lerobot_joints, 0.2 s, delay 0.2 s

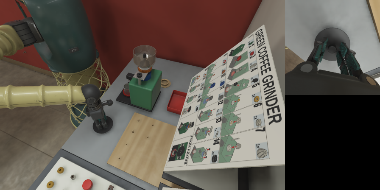R joints 101 34 66 114 -88 -70 7, 644 -48 791, 0 0 -100, 95 -33 0, 39. Torso joints 561. Camera 1130 -86 1491, -56 35 -75, 55 84 -2
{"j1.pos": 101.4, "j2.pos": 33.7, "j3.pos": 66.1, "j4.pos": 114.1, "j5.pos": -88.0, "j6.pos": -70.2, "j7.pos": 7.0, "grip.pos": 35, "t1.pos": 561.3}

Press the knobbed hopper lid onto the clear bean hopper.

{"j1.pos": 101.6, "j2.pos": 33.6, "j3.pos": 65.8, "j4.pos": 114.2, "j5.pos": -88.4, "j6.pos": -70.3, "j7.pos": 7.8, "grip.pos": 10, "t1.pos": 561.1}
